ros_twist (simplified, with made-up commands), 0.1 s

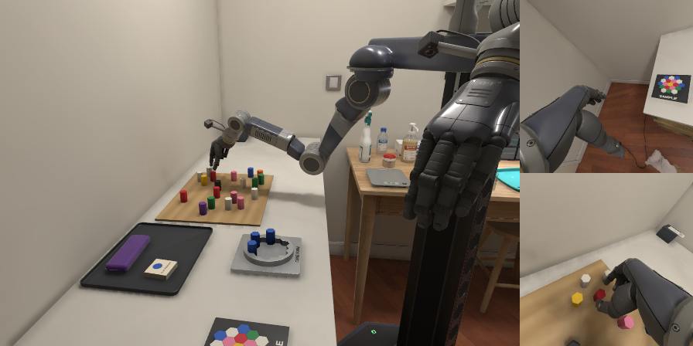R 297 -744 79, 28 -8 -96, -27 -96 0, 19, tips 15 23 125, 15 71 126, 7 43 74, -10 41 66, -21 39 59. L 559 239 353, 0 0 -100, -100 0 0, 96, tips 15 12 123, 21 -106 124, 4 -106 125, -13 -107 122, -28 -104 102. Base. Camera 957 401 522, -58 -74 -34, -79 62 -1

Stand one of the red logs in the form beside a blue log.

right_twist: {linear: {x: -0.011, y: -0.022, z: -0.059}, angular: {x: 0.00, y: 0.01, z: 0.09}}
right_gripper: {position: 0.019}
right_thumb: {thumb_x: 0.000, thumb_y: 0.000, thumb_z: 0.000}
right_index: {index_x: 0.000, index_y: 0.000, index_z: 0.000}
right_middle: {middle_x: 0.000, middle_y: 0.000, middle_z: 0.000}
right_ring: {ring_x: 0.000, ring_y: 0.000, ring_z: 0.000}
right_little: {little_x: 0.000, little_y: 0.000, little_z: 0.000}
left_twist: {linear: {x: 0.000, y: 0.000, z: 0.000}, angular: {x: 0.00, y: 0.00, z: 0.00}}
left_gripper: {position: 0.096}
left_thumb: {thumb_x: 0.000, thumb_y: 0.000, thumb_z: 0.000}
left_index: {index_x: 0.000, index_y: 0.000, index_z: 0.000}
left_middle: {middle_x: 0.000, middle_y: 0.000, middle_z: 0.000}
left_ring: {ring_x: 0.000, ring_y: 0.000, ring_z: 0.000}
left_little: {little_x: 0.000, little_y: 0.000, little_z: 0.000}
cmd_vel: {linear: {x: 0.000, y: 0.000}, angular: {z: 0.00}}
